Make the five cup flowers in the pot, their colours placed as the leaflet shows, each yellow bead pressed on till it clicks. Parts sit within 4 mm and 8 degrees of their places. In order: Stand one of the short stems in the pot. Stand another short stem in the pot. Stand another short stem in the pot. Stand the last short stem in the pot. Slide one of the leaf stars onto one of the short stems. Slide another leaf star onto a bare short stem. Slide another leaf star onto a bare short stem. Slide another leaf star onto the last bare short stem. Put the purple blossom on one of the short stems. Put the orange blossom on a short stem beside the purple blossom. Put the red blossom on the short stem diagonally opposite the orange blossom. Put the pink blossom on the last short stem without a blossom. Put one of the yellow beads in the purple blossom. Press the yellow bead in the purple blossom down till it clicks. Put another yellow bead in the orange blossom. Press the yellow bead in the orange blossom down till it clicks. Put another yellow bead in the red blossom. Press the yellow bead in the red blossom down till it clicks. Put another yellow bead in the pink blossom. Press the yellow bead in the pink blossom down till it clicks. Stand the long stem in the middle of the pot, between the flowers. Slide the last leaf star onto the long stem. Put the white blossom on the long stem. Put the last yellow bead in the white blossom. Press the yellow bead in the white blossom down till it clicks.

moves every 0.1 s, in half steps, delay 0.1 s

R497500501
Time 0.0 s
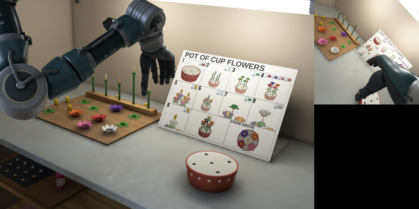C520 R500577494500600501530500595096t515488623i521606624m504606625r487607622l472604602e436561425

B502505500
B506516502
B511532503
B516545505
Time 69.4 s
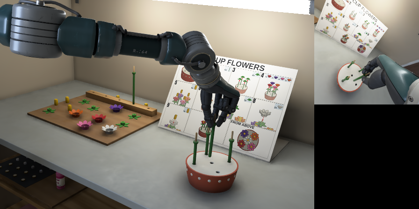C520 R543592465501600501571498571006t515536624i524556625m506557625r490543556l478542551e446532429

R515520476
R503514491
R498506499
hold
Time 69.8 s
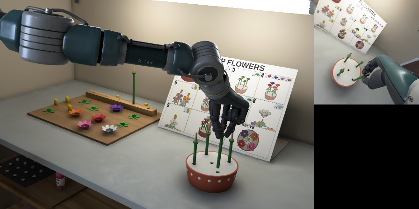C520 R545595461502600501571498571006t515536624i524556625m506557625r490543556l478542551e448534431

hold
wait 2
R496500505
hold
hold
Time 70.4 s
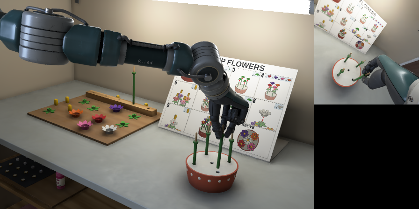C520 R545595461502600501571498571006t515536624i524556625m506557625r490543556l478542551e448534431

hold
R495500502503500499500
R495504502503500497500
R497508503505500498500
R497510503505500498500
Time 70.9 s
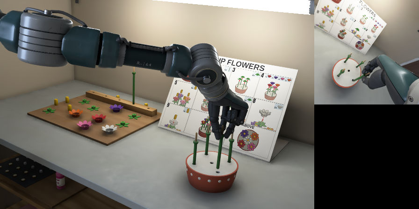C520 R545596462503600503571496571006t515536624i524556625m506557625r490543556l478542551e447536430

R497510503
R495510502501500498500t501509498i499495498m500494498
R495510502
R497510501
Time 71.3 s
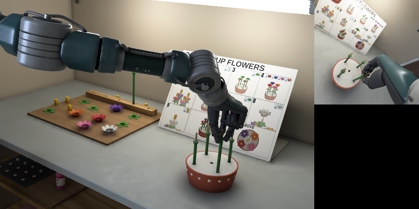C520 R545599462504600505571494571006t515536624i523555625m506557625r490543556l478542551e447537430

R497512501
R497496503
hold
Rt501508497i499496499m500496498
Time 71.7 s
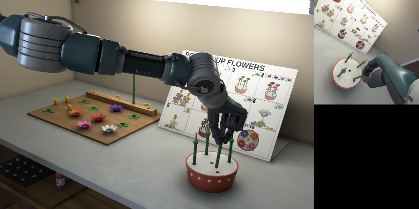C520 R545599462504600505571494571000t516540624i523553624m506554624r490543556l478542551e447537430

hold
hold
hold
R497494501
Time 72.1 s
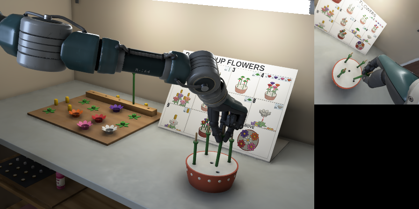C520 R545599462504600505571494571000t516541623i523553625m506554624r490543556l478542551e447537430

R496490500
R496488500
R496490500
R497494503
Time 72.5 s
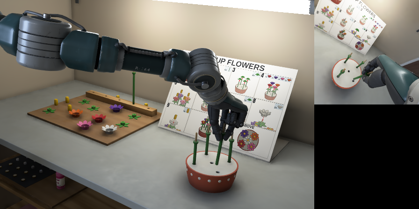C520 R545597462504600505571494571000t516541623i523553625m506554624r490543556l478542551e447537430

hold
hold
R495500502498500499500
R495504502497500497500
